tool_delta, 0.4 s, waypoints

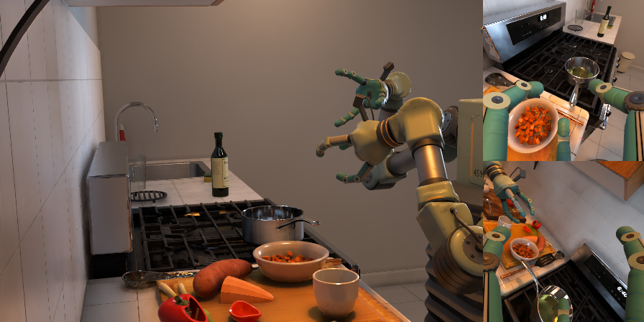R 297 72 1564, -68 11 -73, -74 -9 67, 142, tips 0 -82 147, 71 41 147, -71 41 147. L 202 184 1252, -56 40 73, 53 -51 68, 66, tips 0 46 147, 33 -19 147, -34 -19 147. Camera 1386, 0 15 99, 100 3 0

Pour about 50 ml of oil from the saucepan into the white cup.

R500500500500500500500 L487524589511493460473t500490499i494504499m506503499
